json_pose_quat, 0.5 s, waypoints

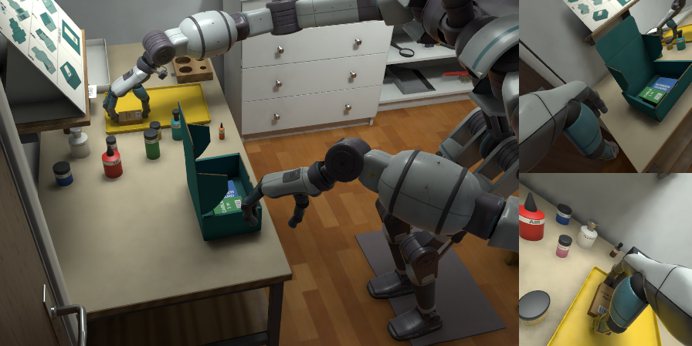R 963 -401 829, 0 0 -100, 100 -3 0, 72, tips 22 11 153, 29 103 155, 6 103 154. L 685 303 980, 13 -4 -99, -93 34 -14, 70, tips 22 -13 153, 29 -103 155, 6 -103 154. Base. Camera 980 1175 1913, -21 -72 -66, -96 26 2
{"right": {"position": [0.963, -0.401, 0.829], "rotation": [0.001, 0.719, 0.695, 0.001], "gripper": 0.072, "thumb": [0.022, 0.011, 0.153], "index": [0.029, 0.103, 0.155], "middle": [0.006, 0.103, 0.154]}, "left": {"position": [0.685, 0.303, 0.980], "rotation": [0.044, -0.574, 0.816, -0.055], "gripper": 0.070, "thumb": [0.022, -0.013, 0.153], "index": [0.029, -0.103, 0.155], "middle": [0.006, -0.103, 0.154]}, "base": [0.000, 0.000, 0.000]}

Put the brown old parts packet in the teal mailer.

{"right": {"gripper": 0.055, "thumb": [0.022, 0.024, 0.153], "index": [0.030, 0.094, 0.154], "middle": [0.006, 0.099, 0.154]}, "left": {"gripper": 0.069, "thumb": [0.021, -0.013, 0.153], "middle": [0.006, -0.103, 0.155]}}
